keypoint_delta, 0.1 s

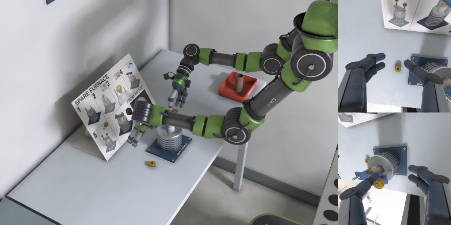R 35 1325 1601, -18 94 -30, 47 34 81, 64, tips 0 -43 146, 12 38 146, -12 37 146. L -119 1333 1406, -30 95 13, 48 4 88, 40, tips 0 29 145, 12 -28 147, -12 -28 147. Base. Camera 1484, 0 65 76, 100 -1 0

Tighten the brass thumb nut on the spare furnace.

R527500499503502503498499496t500505500i500500500m500500500 L501500501502499503497499495t500500500i500499500m500500500 B500500500
